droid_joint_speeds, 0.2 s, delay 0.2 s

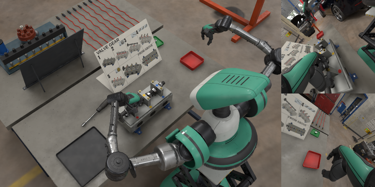R joints 121 87 -87 114 -103 86 -140, 472 -400 252, -1 0 -100, 97 -26 -1, 22, tips 15 21 124, 16 72 125, 6 44 74, -10 40 66, -21 39 60. L joints 128 72 -114 115 125 -63 -45, 424 190 154, 0 0 -100, -16 99 0, 8, tips 17 -31 106, 18 -63 108, 6 -43 74, -10 -40 66, -22 -39 60. Torso joints 227. Base. Camera -257 697 1404, 47 -38 -80, -65 -76 -2

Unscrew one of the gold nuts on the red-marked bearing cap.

[0.00, 0.01, 0.00, 0.00, 0.00, 0.00, 0.00, 0.77, 0.000, 0.000, 0.000, 0.000, 0.000, 0.000, 0.000, 0.000, 0.000, 0.000, 0.000, 0.000, 0.000, 0.000, 0.000, -0.26, -0.75, 0.16, -0.69, 0.24, -1.18, -1.71, 1.00, 0.000, 0.008, 0.000, 0.002, 0.016, -0.002, 0.000, 0.000, 0.000, 0.000, 0.000, 0.000, 0.000, 0.000, 0.000, 0.000, 0.000, 0.000, 0.00]
